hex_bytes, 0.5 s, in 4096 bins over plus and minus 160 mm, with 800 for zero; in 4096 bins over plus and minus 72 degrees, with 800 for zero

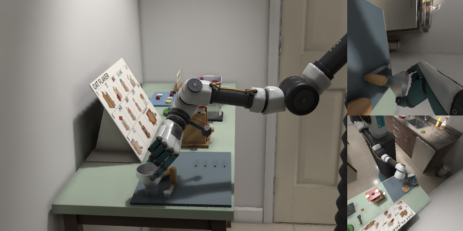R -79 526 1118, -70 70 -14, 20 1 -98, 46, tips 14 8 125, 15 95 127, 6 44 63, -10 41 57, -21 40 52. Base. Camera 609, -1 32 95, 100 4 0

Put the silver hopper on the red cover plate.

6DD7ED69C800800800AA88047F080A8008008008008008007FE8147F07FB80B7F3800800800
